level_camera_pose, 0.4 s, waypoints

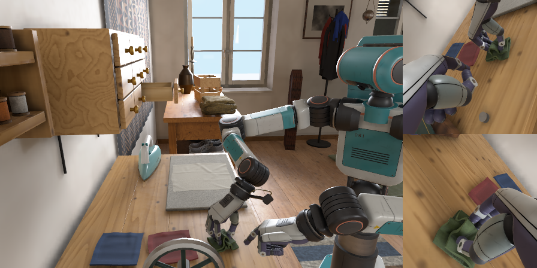R 64 551 678, -1 100 -1, -90 -2 -43, 14, tips 18 35 121, 21 63 123, 4 63 123, -12 64 119, -27 77 107. L 159 480 522, -16 99 1, 85 14 -51, 0, tips 33 -78 94, 29 -110 116, 5 -29 74, -8 -26 69, -19 -28 64. Camera 570, 0 31 95, 100 0 0
R516638420499600499410498457014t500500500i500500500m500500500r500500500l500500500 L540620381484599501585514449000t500500500i500500500m500500500r500500500l500500500

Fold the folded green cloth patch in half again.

R517637420503600502410504457013t500499501i500497499m500498500l500500499 Li500501500r500500501l501499500
